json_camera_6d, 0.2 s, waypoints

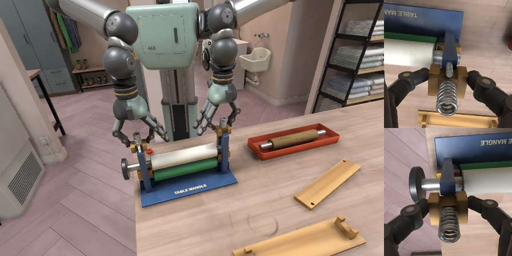R -166 38 616, 5 86 52, 96 -19 21, 40, tips 0 -30 144, 23 86 142, 0 28 146, -23 86 142. L 99 -13 676, 5 86 51, 95 -19 23, 40, tips 0 30 144, 23 -84 143, 0 -28 146, -23 -84 143. Base. Camera 544, -5 -85 -52
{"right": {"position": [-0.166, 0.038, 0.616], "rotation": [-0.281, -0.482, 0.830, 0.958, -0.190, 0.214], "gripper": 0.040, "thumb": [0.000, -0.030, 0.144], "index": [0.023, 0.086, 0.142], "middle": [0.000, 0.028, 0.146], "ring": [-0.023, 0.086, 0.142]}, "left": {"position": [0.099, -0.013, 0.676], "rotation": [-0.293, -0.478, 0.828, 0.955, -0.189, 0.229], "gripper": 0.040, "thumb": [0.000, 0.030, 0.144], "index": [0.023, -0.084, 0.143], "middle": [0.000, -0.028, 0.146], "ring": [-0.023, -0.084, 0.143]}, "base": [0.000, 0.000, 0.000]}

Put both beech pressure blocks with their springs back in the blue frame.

{"right": {"position": [-0.166, 0.040, 0.618], "rotation": [-0.281, -0.482, 0.830, 0.958, -0.190, 0.214], "gripper": 0.025, "thumb": [0.000, -0.001, 0.133], "index": [0.023, 0.086, 0.142], "middle": [0.000, -0.013, 0.126], "ring": [-0.023, 0.086, 0.142]}, "left": {"position": [0.098, -0.013, 0.676], "rotation": [-0.293, -0.478, 0.828, 0.955, -0.189, 0.229], "gripper": 0.025, "thumb": [0.000, 0.002, 0.133], "index": [0.023, -0.089, 0.140], "middle": [0.000, 0.013, 0.126], "ring": [-0.023, -0.089, 0.140]}, "base": [0.000, 0.000, 0.000]}
